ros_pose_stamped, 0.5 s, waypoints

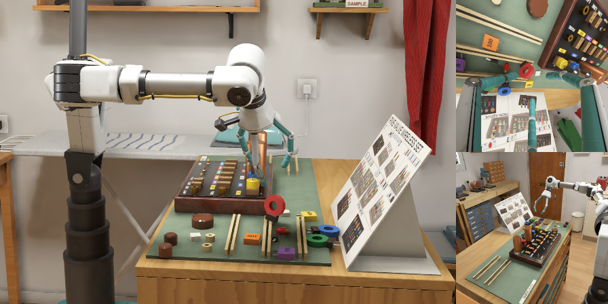R 591 -430 162, 16 47 -87, 15 86 49, 67, tips 0 -40 200, 34 20 199, -34 20 199. Base. Camera 619 -1800 527, -9 97 -23, 100 9 1
pose: {position: {x: 0.5915, y: -0.4300, z: 0.1620}, orientation: {x: 0.094, y: 0.962, z: 0.249, w: 0.060}}
gripper: {position: 0.0675}
thumb: {thumb_x: 0.0000, thumb_y: -0.0403, thumb_z: 0.1998}
index: {index_x: 0.0344, index_y: 0.0205, index_z: 0.1992}
middle: {middle_x: -0.0345, middle_y: 0.0203, middle_z: 0.1994}
base: {forward: 0.0000, left: 0.0000, turn_left: 0.000}

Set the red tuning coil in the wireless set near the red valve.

pose: {position: {x: 0.5948, y: -0.4240, z: 0.1002}, orientation: {x: 0.258, y: 0.924, z: 0.281, w: 0.020}}
gripper: {position: 0.0676}
thumb: {thumb_x: 0.0000, thumb_y: -0.0403, thumb_z: 0.1999}
index: {index_x: 0.0345, index_y: 0.0205, index_z: 0.1992}
middle: {middle_x: -0.0345, middle_y: 0.0204, middle_z: 0.1994}
base: {forward: -0.0002, left: 0.0000, turn_left: 0.000}
